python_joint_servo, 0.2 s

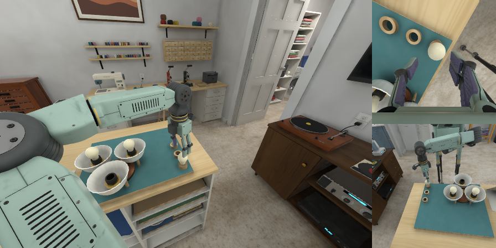R joints -42 121 80 110 58 88 -5, 631 -146 146, 0 0 -100, -90 -43 0, 66. Torso joints 619. Base. Camera 240 -31 529, 79 -29 -54, -34 -94 0
arm.servo_j([-0.740, 2.104, 1.402, 1.912, 1.010, 1.537, -0.086])
arm.gripper.move(0.066)
torso.move(0.619)
base.move(0.000, 0.000, 0.000)

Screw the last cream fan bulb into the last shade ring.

arm.servo_j([-0.719, 2.077, 1.390, 1.922, 1.028, 1.544, -0.200])
